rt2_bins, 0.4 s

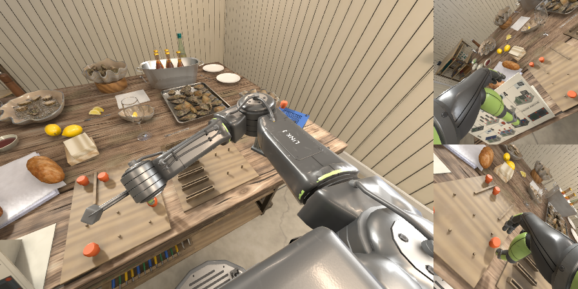R 400 68 90, 2 -1 -100, 95 30 2, 47, tips 15 16 124, 23 78 125, 6 78 125, -10 40 66, -22 39 59. L 354 414 323, 1 -1 -100, -100 0 -1, 96, tips 15 12 123, 21 -106 124, 4 -106 125, -13 -107 122, -28 -104 102. Base. Camera 95 -31 545, 64 -30 -71, -42 -91 0

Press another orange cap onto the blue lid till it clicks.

0 130 128 98 128 128 128 152 128 132 128 128 125 129 128 125 128 128 128 128 128 128 128 128 128 128 128 128 128 0 128 128 128 128 128 128 128 128 128 128 128 128 128 128 128 128 128 128
